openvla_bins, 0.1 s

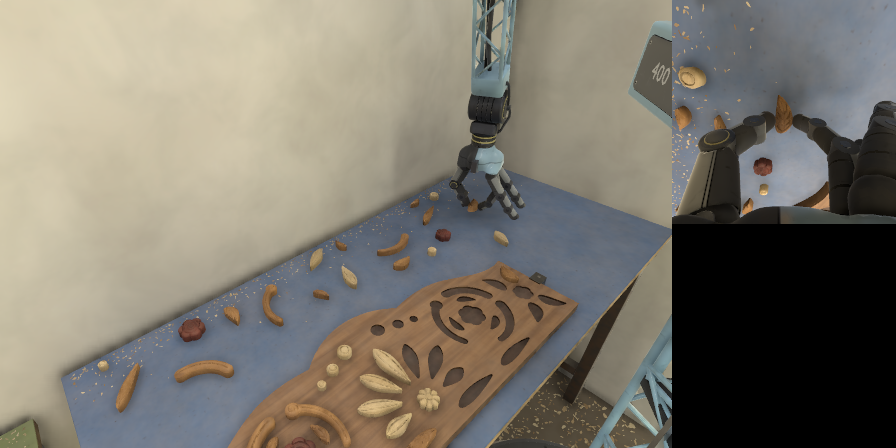R 394 -64 1147, 6 83 56, 85 25 -47, 22, tips 0 -24 175, 30 118 163, 0 21 177, -30 114 166. Base. Camera 661, -4 -82 -56

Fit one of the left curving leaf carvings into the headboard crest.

127 134 109 127 111 117 11 128 128 128 128 128 128 128 128 128 128 128 128 128 128 128
